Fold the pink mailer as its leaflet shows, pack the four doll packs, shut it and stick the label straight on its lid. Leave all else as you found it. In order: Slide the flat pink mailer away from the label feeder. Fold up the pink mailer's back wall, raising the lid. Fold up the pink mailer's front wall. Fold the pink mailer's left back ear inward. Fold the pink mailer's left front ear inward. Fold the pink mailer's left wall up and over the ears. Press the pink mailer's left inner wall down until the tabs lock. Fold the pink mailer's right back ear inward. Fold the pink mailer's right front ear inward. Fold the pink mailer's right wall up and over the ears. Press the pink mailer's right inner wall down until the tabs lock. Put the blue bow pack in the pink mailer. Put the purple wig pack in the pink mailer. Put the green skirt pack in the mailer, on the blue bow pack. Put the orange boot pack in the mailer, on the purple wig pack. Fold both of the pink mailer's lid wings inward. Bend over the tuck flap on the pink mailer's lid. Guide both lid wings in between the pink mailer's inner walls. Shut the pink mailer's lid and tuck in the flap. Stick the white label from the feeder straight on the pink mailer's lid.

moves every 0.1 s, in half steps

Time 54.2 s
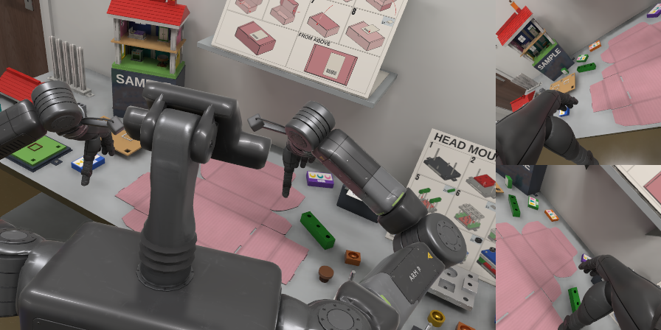C536 R543653455500600500516500599096t515488623i521606624m504606625r487607622l472604602e602639395 L438658452500600500484500401096t515512623i521394624m504394625r487393622l472396602e370646398

R501498498 L501498498
B499503497
B495512490
B490525480
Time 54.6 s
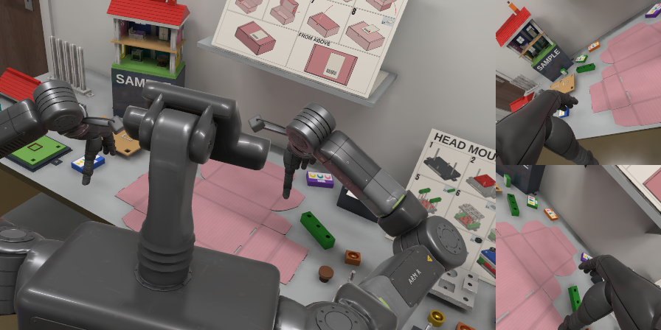C536 R544654454500600499518501598096t515488623i521606624m504606625r487607622l472604602e600639394 L438658452500600500482500402096t515512623i521394624m504394625r488393622l472396602e369646399

B485537471
B482547463
B480554457
B479559453
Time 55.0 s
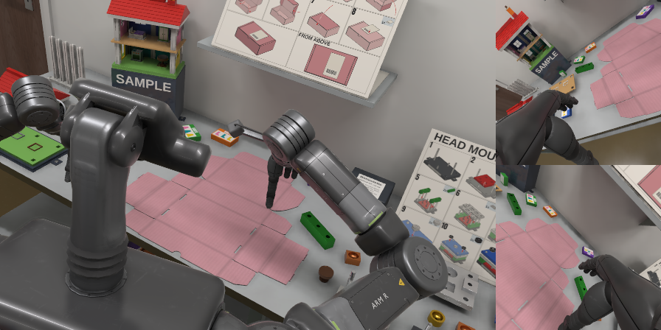C536 R535653442500600500529500596096t515488623i521606624m504606625r487607622l472604602e587639379 L429658453500600500471500404096t515512623i521394624m504394625r487393622l472396602e357646407

B478561451
B478560452
B479556455
B481550460
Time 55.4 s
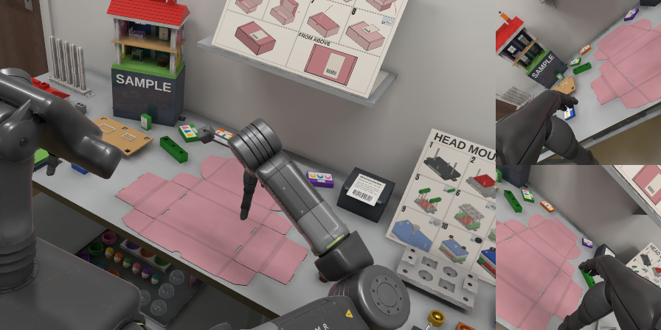C536 R525653432500600500540500592096t515488623i521606624m504606625r487607622l472604602e567639360 L422658456500600500460500409096t515512623i521394624m504394625r487393622l472396602e343646421

B485540467
B489530476
B493517486
hold
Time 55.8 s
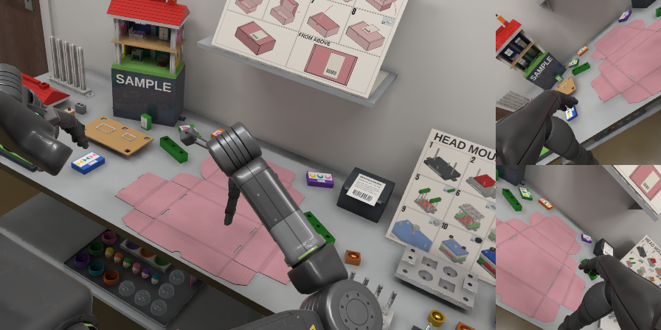C536 R518653427500600500547500588096t515488623i521606624m504606625r487607622l472604602e555640351 L417658458500600500453500412096t515512623i521394624m504394625r487393622l472396602e337646429

hold
hold
hold
hold
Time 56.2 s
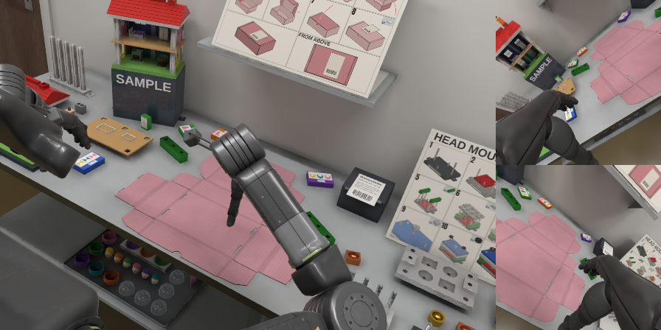C536 R519653427500600500547500588096t515488623i521606624m504606625r487607622l472604602e555639351 L418658458500600500453500412096t515512623i521394624m504394625r487393622l472396602e337646429

hold
hold
hold
hold
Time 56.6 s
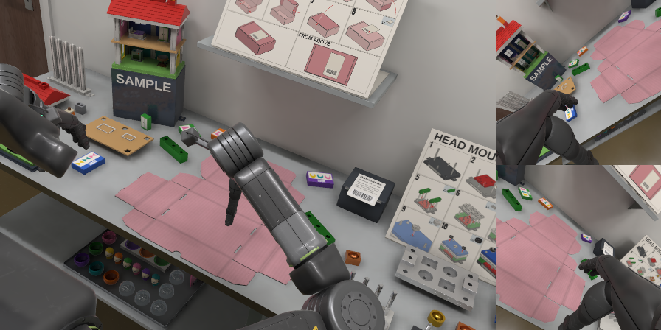C536 R519653427500600500547500588096t515488623i521606624m504606625r487607622l472604602e555639352 L418658458500600500453500412096t515512623i521394624m504394625r487393622l472396602e336646429

R499498497
R494500499500498504500
R484504501501498512500
R475510501501496521500e502510496
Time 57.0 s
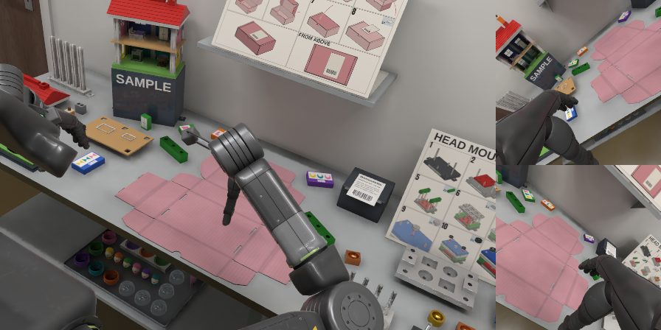C536 R517654427495600500546502589096t515488623i521606624m504606625r487607622l472604602e554640352 L418658458500600500453500412096t515512623i521394624m504394625r487393622l472396602e336646429

R466512502502496528500e500512496
R456512504502494534500e501516494
R446508506502494543500e501520494
R437506503502494552500e502524492
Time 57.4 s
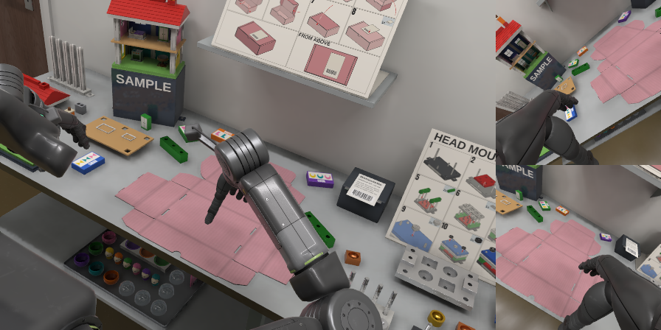C536 R507656428471596500541512590096t515488623i521606624m504606625r487607622l472604602e555643351 L418658458500600500453500412096t515512623i521394624m504394625r487393622l472396602e336646429

R430500502502498561500e501528489
R425490500500498569500e499532488
R421478498499500577500e500534487
R424462497495504586500e501538485
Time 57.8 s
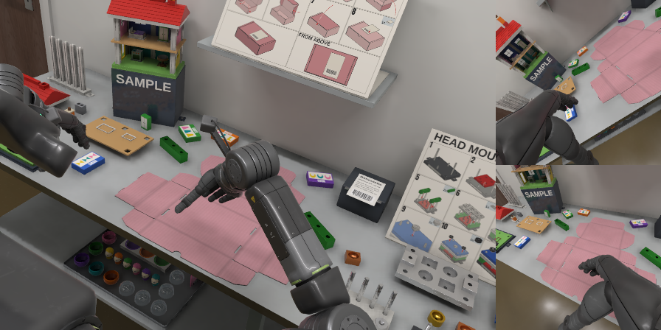C536 R490653428431572499530530591096t515488623i521606624m504606625r487607622l472604602e555649349 L418658458500600500453500412096t515512623i521394624m504394625r487393622l472396602e336646429

R432444499491508593500e499540484
R446426501488510600500e499542479
R465412503485514606500e498542477
R490400506482516613500e497544474
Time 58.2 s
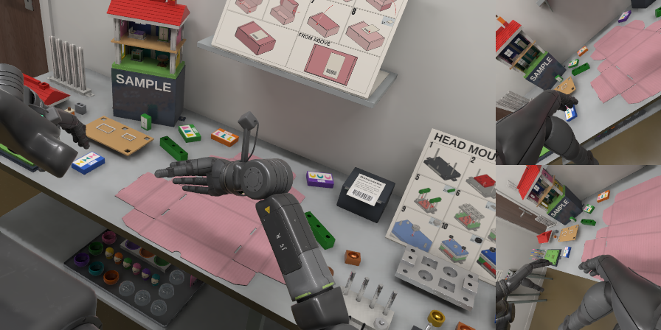C536 R479637429401513502509552585096t515488623i521606624m504606625r487607622l472604602e554656345 L418658458500600500453500412096t515512623i521394624m504394625r487393622l472396602e336646429

R520392514476520619500e496546471
R556392522469522625500e494546471
R594402531465522630500e493546468
R629420537462524632500e491546467
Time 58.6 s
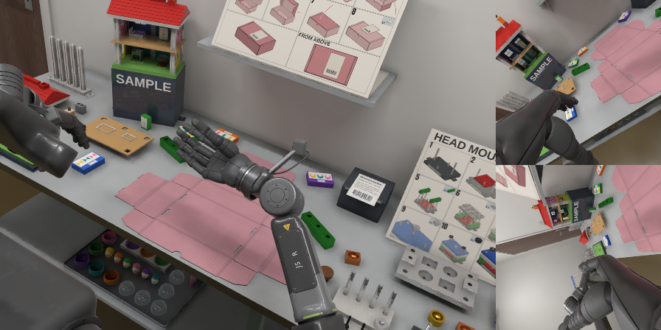C536 R492614435424438521471561574096t515488623i521606624m504606625r487607622l472604602e554664340 L418658458500600500453500412096t515512623i521394624m504394625r487393622l472396602e336646429

R656446541461524634500e489544466
R665476541460524631500e490540471
R650510543460522622500e489532477
R619538543459518609500e490524489
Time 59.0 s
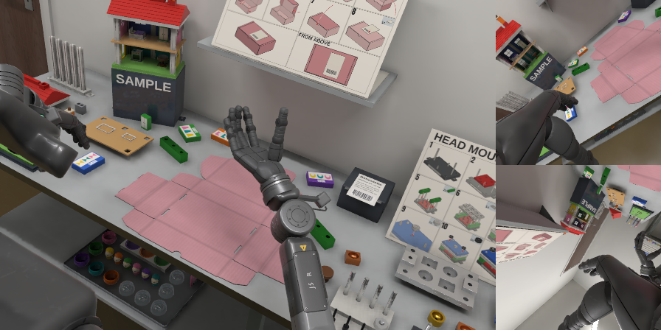C536 R525610445498414550437540567096t515488623i521606624m504606625r487607622l472604602e552672334 L418658457500600500453500412096t515512623i521394624m504394625r487393622l472396602e336646429

R577558548457516595500e492512503
R532572553452512581500e493500519
R492576558448510568500e497484534
R463566555447508555500e501464549
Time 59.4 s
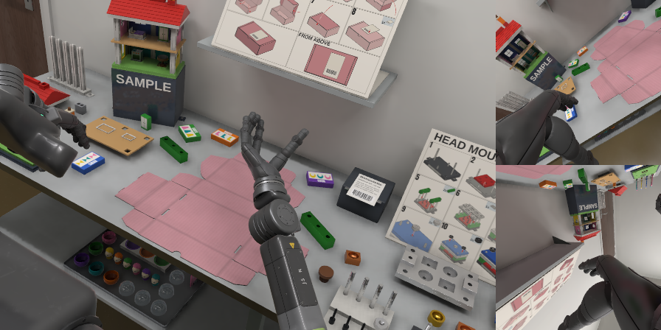C536 R532625457542444572426525562096t515488623i521606624m504606625r487607622l472604602e551672336 L418658458500600500453500412096t515512623i521394624m504394625r487393622l472396602e336646429

R446550548450508545500e505446560
R444534538454512536500e508428563
R455526525457518530500e507420561
R473526509460524532500e504418553
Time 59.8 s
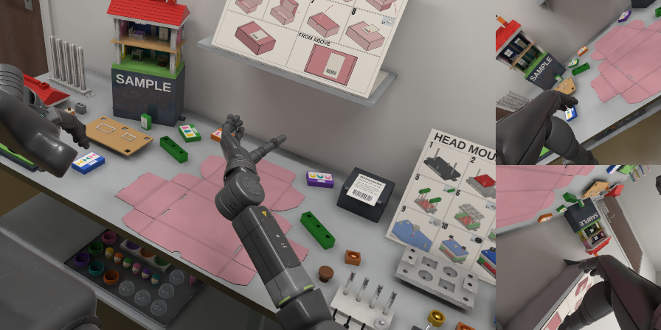C536 R523634464558480579425525562096t515488623i521606624m504606625r487607622l472604602e552660348 L418658458500600500453500412096t515512623i521394624m504394625r488393622l472396602e336646429

R500534496461532539500e502426538
R529544481462538553500e502440523
R549552466462546566500e506456512
R555558453463550573500e507470503
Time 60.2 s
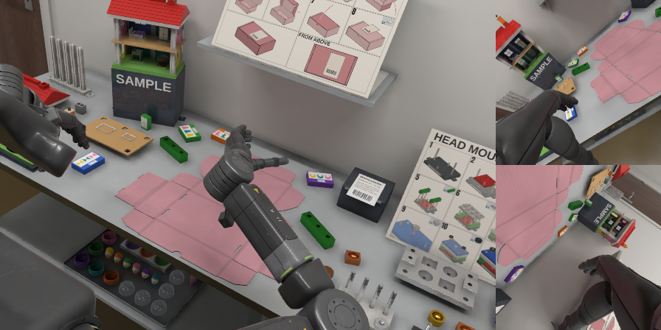C536 R529645460576523560436517575096t515488623i521606624m504606625r487607622l472604602e552648353 L418658458500600500453500412096t515512623i521394624m504394625r487393622l472396602e336646429

R549558444467552575500e505478498
R537550440469550570500e504484495
R524542440473546560500e504488495
R516534443475542552500e504490497
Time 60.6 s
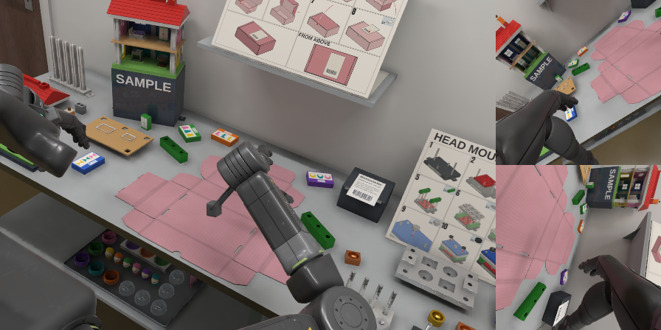C536 R536657447570566527457510590096t515488623i521606624m504606625r487607622l472604602e553645352 L418658457500600500453500412096t515512623i521394624m504394625r487393622l472396602e336646429

R510526447479538545500e504490497
R505516452481534540500e504492497
R503514457483528532500e504494497
R501508465486522524500e501494498
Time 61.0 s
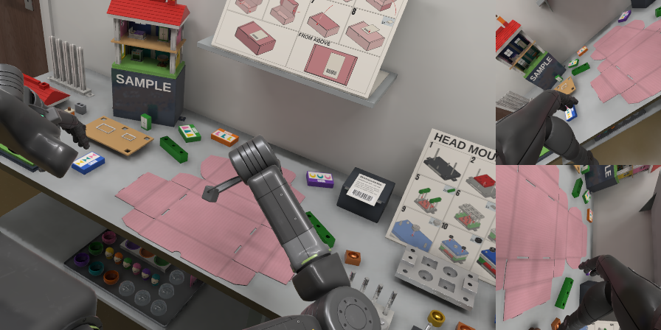C536 R536661438555584503474513596096t515488623i521606624m504606625r487607622l472604602e554644351 L418658458500600500453500412096t515512623i521394624m504394625r487393622l472396602e336646429

R499504473490516517500e500494500
R498502481492512512500
hold
hold
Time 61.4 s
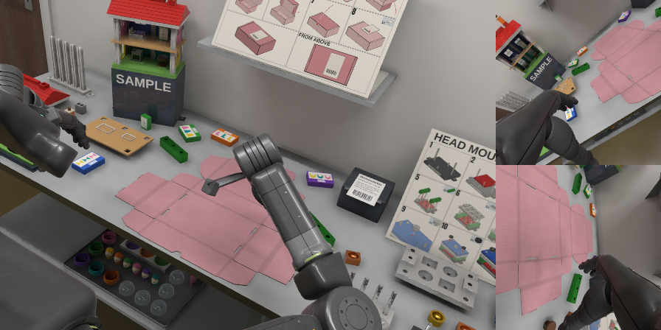C536 R536662435549587496480516597096t515488623i521606624m504606625r487607622l472604602e554643351 L418658458500600500453500412096t515512623i521394624m504394625r487393622l472396602e336646429

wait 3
R502496496
hold
hold
R500496496
hold
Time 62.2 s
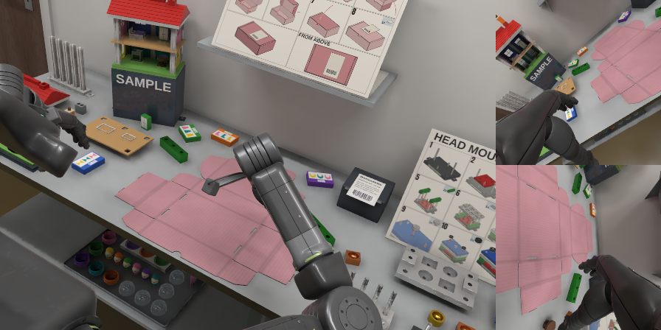C536 R536662434549587496480516597096t515488623i521606624m504606625r487607622l472604602e555643351 L418658458500600500453500412096t515512623i521394624m504394625r487393622l472396602e336646429

hold
R519528534t500505501i500495501m500495500r500495500l500497502 L536514526505518509500t500495501i500505501m500505500r500505500l500503502
R538560569t500510501i500490501m500489500r500489500l500492504 L574530555509536518500t500490501i500510501m500511500r500511500l500508504
R554586596t500511501i500488501m500488500r500488500l500491505 L604546576511548523500t500489501i500512501m500512500r500512500l500509505
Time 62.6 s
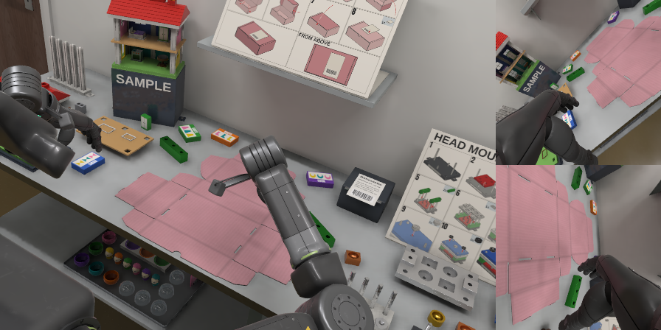C536 R540669443549587495480516597088t515495624i521598626m504599625r488599622l472599605e553645353 L426662464493600503440499420088t515505624i521402626m504401625r488401622l472401605e343648433

R559588603502500501500t500512500i500489500m500488500r500488500l501492504 L609546583513548524500t500488500i500511500m500512500r500512500l501508504
R559582603t500506501i500498500m500499500r500495500 L610544581513544524500t500489501i500504501m500502500r500506500
R554576596t500520500i500491500m500495500r500496500l501496502 L608542580512540521500t500499500i500501500m500501500r500501500l500499500
R544568576t500502500i500499500m500499500l500498501 L608546580511538519500t500495500i500502500m500501500r500502500l500502501
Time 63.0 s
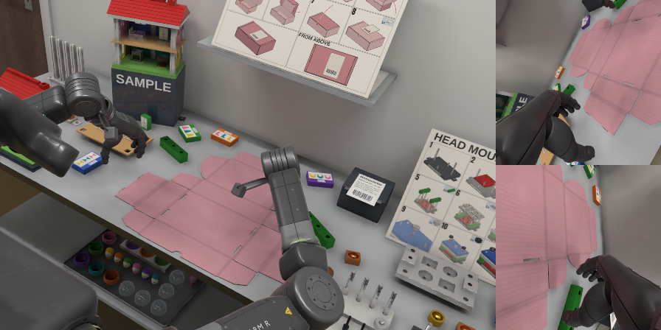C536 R551685463548588495480516597065t515510625i521589626m504592625r488591622l473592608e544649364 L446671481480597514421492440073t515496625i521408626m504407625r488408622l472406607e364652441

R529562551t500514499i500492500m500494500 L606548584510534516500t501482499i500510500m500507500l500502501
R513538524t500492500i500502500m500498500 L605548583509530513500t500499500i500499500m500502500r500502500l500501500
R504516506t500494500m500499500 L605548581510528511500t500504500i500499500m500501500l500501501e616488507
L599552576509524509500m500499500e618484499
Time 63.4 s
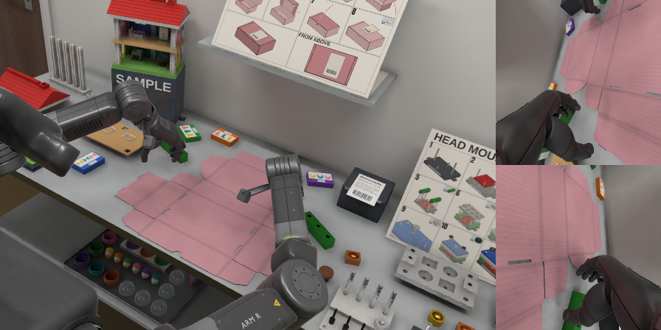C536 R554692468548587496480516597065t515508625i521588626m504589625r488590622l472592608e539651369 L464680496475594521412487454065t515491625i521411626m504411625r488410622l473409608e387652444

L590554572507520508500
L567554554506514505500
L545548535505510503500
L521530517
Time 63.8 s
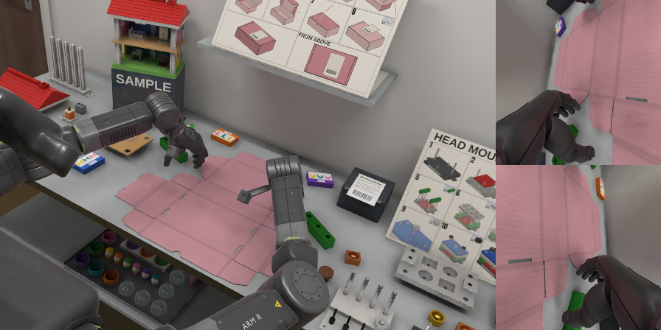C536 R554692467548587496480515597069t515505625i521589626m504589625r488590622l472592608e539651369 L479691508473592528408484464069t515495625i521411626m504410625r488410622l472408608e406650441

Lt500501500
hold
hold
L498498499
hold
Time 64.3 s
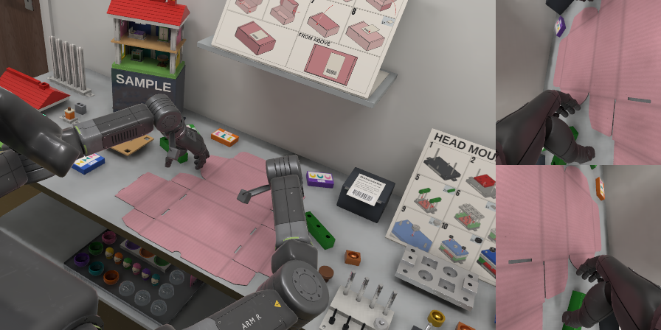C536 R554692467548587496480515597069t515505625i521589626m504589625r488590622l472592608e539651369 L479692508473592528408485464070t515496625i521411626m504410625r488410622l472408608e407650441

hold
R498496499
hold
L498494495
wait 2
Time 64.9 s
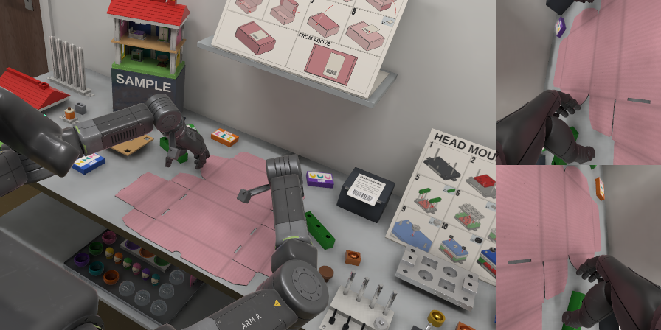C536 R554692468548587496480515597069t515505625i521589626m504589625r488590622l472592608e539651369 L479691508474592528408485464070t515496625i521411626m504410625r488410622l472408608e407650441

hold
R499508497 L496508498
R498518499 L496516498
R497522496 L495522496
R496516494 L495518491
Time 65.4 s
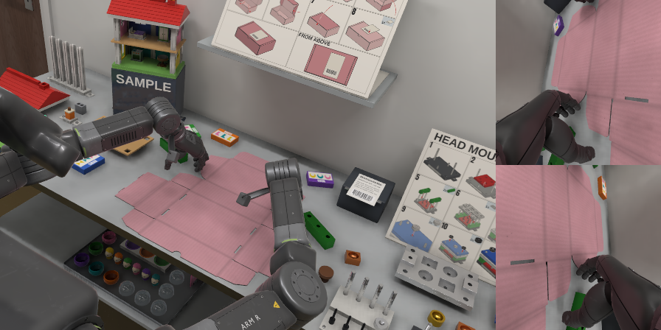C536 R554694468548587496480515597069t515505625i521589626m504589625r488590622l472592608e538653369 L479694508474592528408485464070t515496625i521411626m504410625r488410622l472408608e407651441

R490510480e510506487 L490510480
R484510468e520508476 L484508468
R477508456i502499500 L476508458i502501500
R471508449 L471508449i503502500
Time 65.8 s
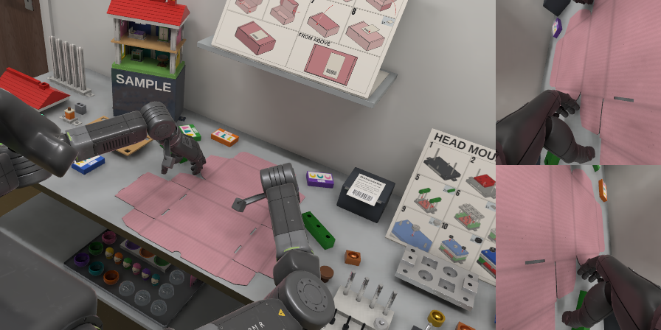C536 R552695464549587498480514597070t515505625i519591625m504589625r488590622l472592608e542654364 L477695504475592529408486464071t515496625i519409625m504410625r488410622l472408608e400655441

R467508440i503497500 L466508442i503503500
R463508434 L463506434i503504500
R462508431i504496501 L461506433i503504500
R463508434i504496501 L462506435
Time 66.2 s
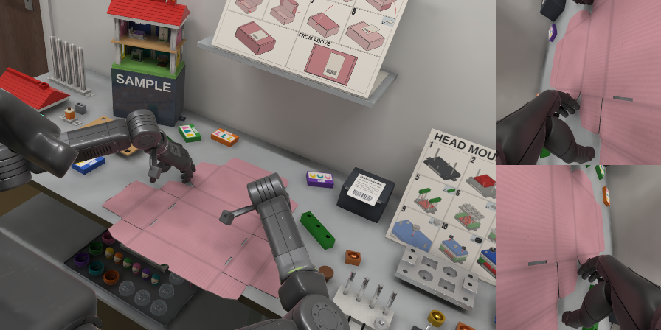C536 R545695452549587498480513597070t515505625i519591625m504589625r488590622l472592608e548657356 L470695492475592529408487464071t515496625i520410625m504410625r488410622l472408608e389659442

R468508441i504495501 L466508442i503504501
R475508450 L472508451e467504500
R480508462i504495501 L478508463
R487508472 L483508474
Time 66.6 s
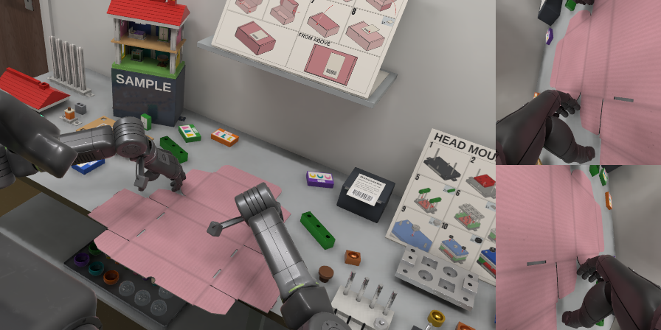C536 R539695443549587498480513597070t515505625i520590625m504589625r488590622l472592608e551659350 L465695483475592530408487464071t515496625i521410625m504410625r488410622l472408608e381660441

R493510481 L490508484
R496510489i504495500
hold
Li503504501
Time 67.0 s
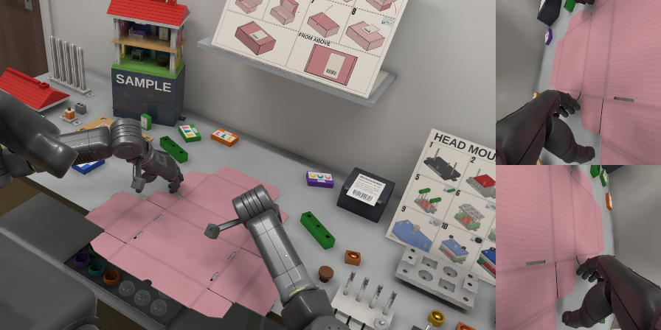C536 R539695442548587498480513597069t515505625i521589625m504589625r488590622l472592608e551659349 L465695482475592529408487463071t515496625i521410625m504410625r488410622l472408608e380661441

hold
R500502496 L497500496
R502486496e501484507 L498486499i502505500
R498472495500498504500i502496501 L506470496496504505500
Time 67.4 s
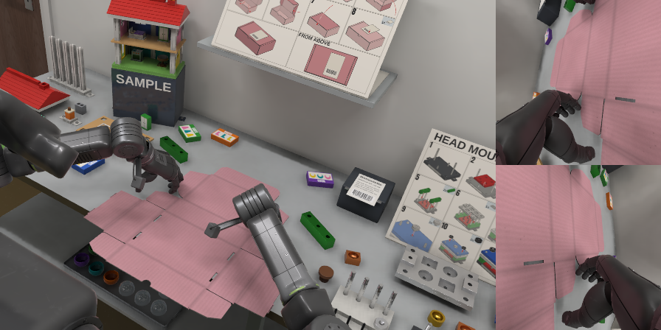C536 R539695442548588498480513597069t515505625i523588625m504589625r488590622l472592608e552659349 L464694482475592529408486464070t515496625i522411626m504410625r488410622l472408608e380660441

R491460487510494511500i500499501 L518456491495510502500i500501500
R481462460528486524500i497503500 L540456477486526498500i498497500
R472474423545478537500 L566468463475546492500i498496500
R468482385554476545500i498503499 L582480457465564490500
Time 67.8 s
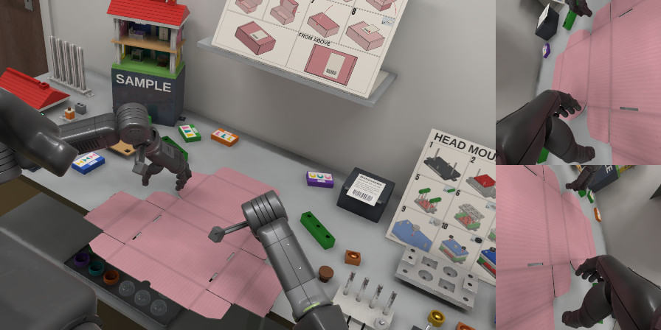C536 R536689438539592510474500596068t515505625i523587626m504589625r488590622l472592608e557659335 L469688479478594525404484475069t515496625i522413626m504410625r488410622l472408608e386657442

R468482358554476545500 L579492460459574489500
R466480349547478540500e516448275 L574502466457574488500
R461480353542480538500 L574516466461566488500
R461484373534482532500 L569522466469554490500
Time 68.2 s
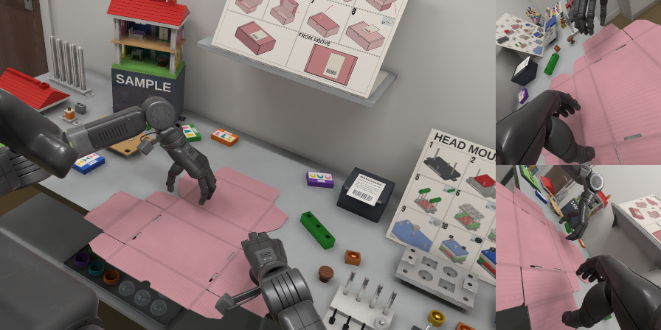C536 R528685410506588548465457583069t515505625i521589625m504589625r488590622l472592608e561652294 L488687470493600503405493530070t515496625i521411626m504410625r488410622l472408608e404654441

R471490417523488522500 L542520478483532494500
R479496457512494512500 L516512490493514497500
R483500481506496507500 L500510500
R484500483506498505500 L500508500499502497500
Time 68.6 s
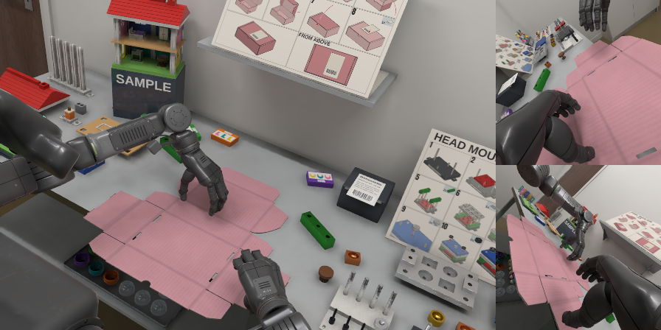C536 R524683399494582557466444576069t515505625i521589625m504589625r488590622l472592608e559642281 L494690467496600496410498544070t515496625i521411626m504410625r488410622l472408608e414653438

R489500481506498505500 L501506498
R485502480506496505500 L502506496500502500500
R484500482506496505500 L502506496
R482502482506496505500 L502506496500502500500
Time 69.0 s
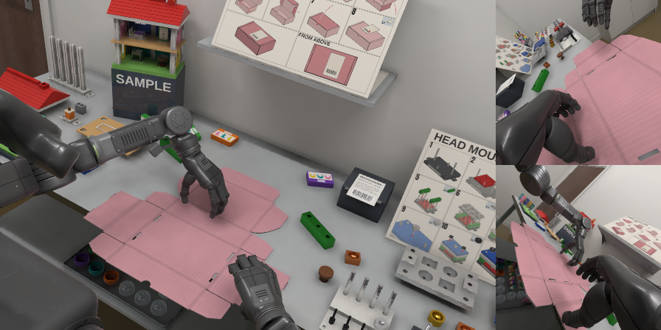C536 R522683396490579560466440573069t515505625i521589625m504589625r488590622l472592608e558641278 L494692467496600495411499545070t515496625i521411626m504410625r488410622l472408608e415653437

R484502482505498504500 L501506498498502499500
R485500480505498504500 L502506496
R487500481505498504500 L502506496498502499500
R487500481506496505500 L504504497
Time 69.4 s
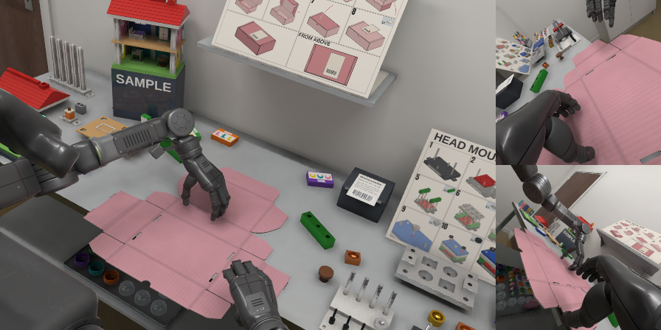C536 R518684393486576563467436570069t515505625i521589625m504589625r488590622l472592608e556643274 L495694466496600494412499547070t515496625i521411626m504410625r488410622l472408608e417653437

R478506481508496506500e482530478 L501510498
R451520477515492514500 L500516500
R424536482522490519500 L498520499
R406548502525488521500 L497514501
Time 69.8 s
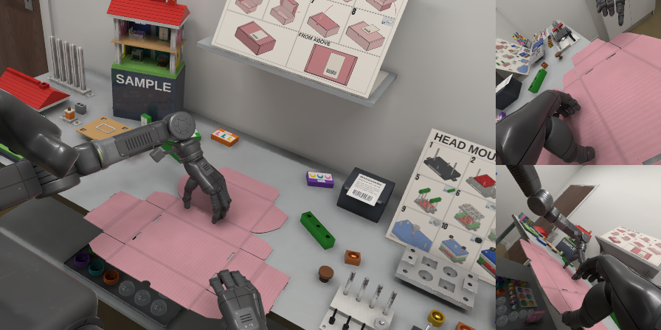C536 R510687389477568569470427562069t515505625i521589625m504589625r488590622l472592608e550655269 L496696466497600494412500547070t515496625i521411626m504412625r488410622l472408608e418654436

R401556526524490520500
R400560557522490519500
R407558575519490516500
R432542583513492510500 Lm499498502
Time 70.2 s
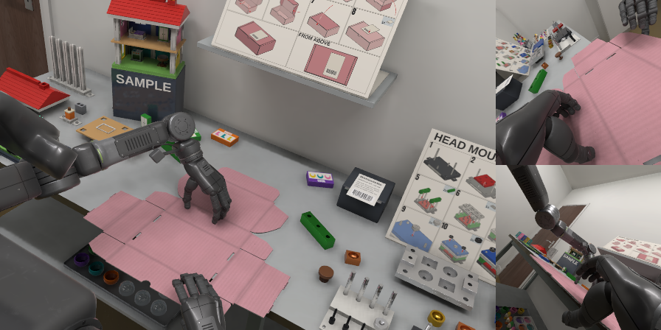C536 R491698398464553577476415548069t515505625i521589625m504589625r488590622l472592608e539683278 L496696466498600494412501547070t515496625i521411626m505412624r488410622l472408608e418654436

R462524575506496505500
R488508548 Lm499497502
R497504521
R501500503500500500500 Lt499499499
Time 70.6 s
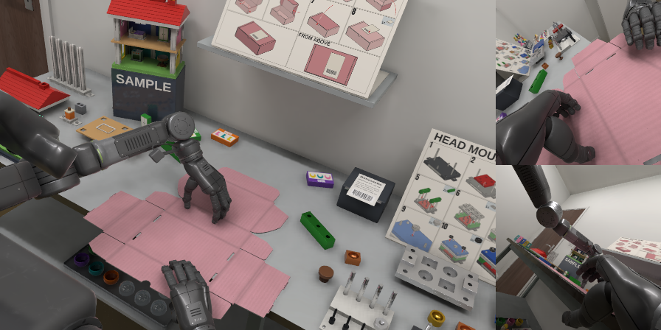C536 R486701408461550578477413545069t515505625i521589625m504589625r488590622l472592608e536691289 L496696466498600494412501547070t516496625i521411626m505412625r488410622l472408608e418654436

hold
Lm498496501
L496512500500500504500
Lt500501501m498496502
hold
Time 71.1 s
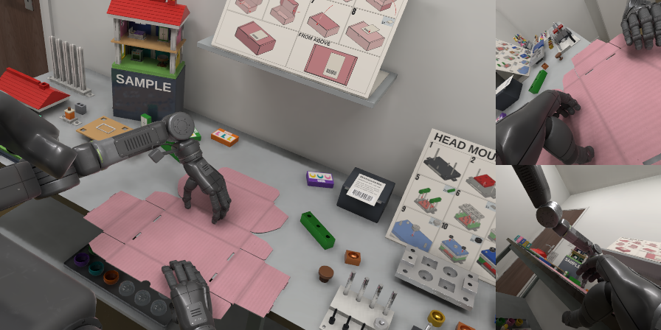C536 R486701408461550578477413544069t515505625i521589625m504589625r488590622l472592608e536691289 L496696466499600494412502548069t515495624i521411626m504412625r488410622l472408608e418654436

R499500502 Lm499495502
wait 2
R499498502
Lm499494502
hold
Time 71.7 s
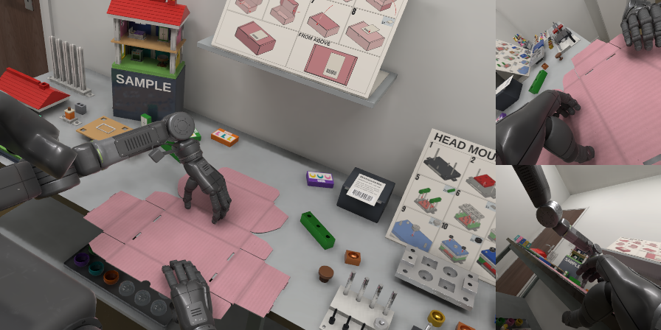C536 R486701408461550578477413544069t515505625i521589625m504589625r488590622l472592608e536691289 L496696466498600494412501548069t515495625i521411626m504412625r488410622l472408608e418654436

R496482498496500498500 Lt501501499m499493501
R493450497491500496500 Lt500501499
R491416500484500492500
R493400510475500488500 L497512501
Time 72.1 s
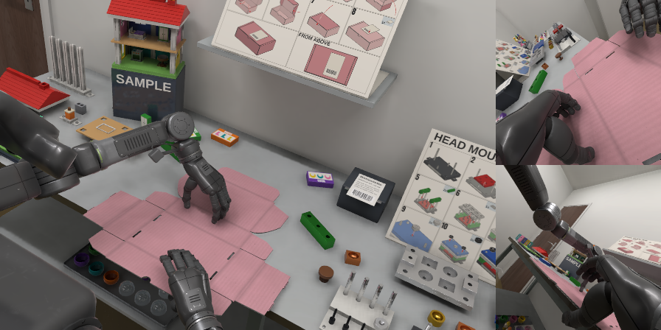C536 R485693408463555575475416549070t515504625i521589625m504589625r488590622l472592608e542686290 L496696466499600494412502548070t515496624i521411626m504411625r488410622l472408608e418654436

R497396521469500485500e589408578 Lt500500501m499493502
R505396531467500485500e578410592
R509400537467500485500e555426599 Lt500499501
R515398552468500483500t500501499e533442613 Lm498493501
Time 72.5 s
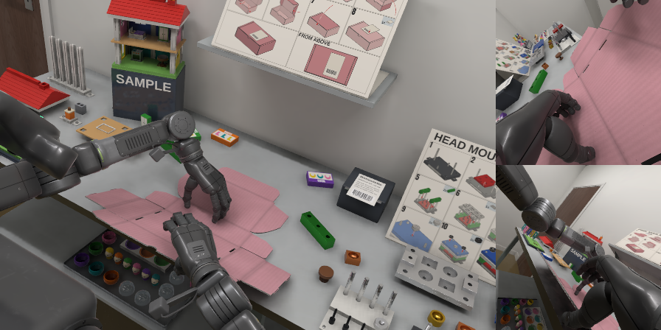C536 R486675413469573562468431565071t515503625i521589625m504589625r488590622l472592608e556670307 L496695466498600494412501547070t516496625i521411626m504411626r488410622l472408608e418654436

R522396566467500482500t499501499e522440630 Lt500496500i500501500m499499500
R528400577466498484500e513428637 Lt500491500i500504500m500502500
R533414584466500484500t499502500 Lt500484499i500507500m500504499
R533430584469500485500 Lt500482499i500507500m500505500
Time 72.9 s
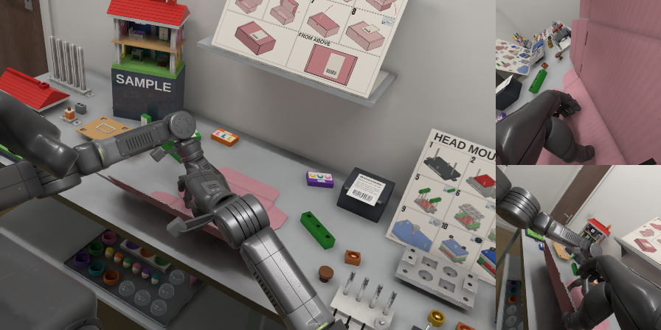C536 R493656428479589541461454580071t516503624i521589625m504589625r488590622l472592608e559658332 L497696466497600494412500547064t516492625i521414626m504412625r488410622l472408608e419653436

R531446579474500485500 Lt500486500m500503500
R519466549485500490500t499502501 Lt500495500i500502500
R501488507497500496500 Lt500502500i500499500m500500501
R484514464511500505500 Lt499504500i500497500
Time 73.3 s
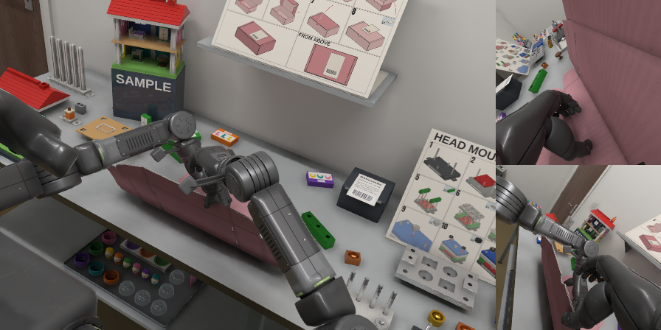C536 R496651435484593532458464583071t515503624i521589625m504589625r488590622l472592608e557649344 L497696467497600494412500547056t516485624i521417626m504412625r488410622l472408608e419653436

R469534430523500511500t499503500 Lt499506500
R463550414531500515500t499503500 Li500497500m500499501
R462558411533500515500 Lt499507501
R470548433523500513500t498501500 Li500498500
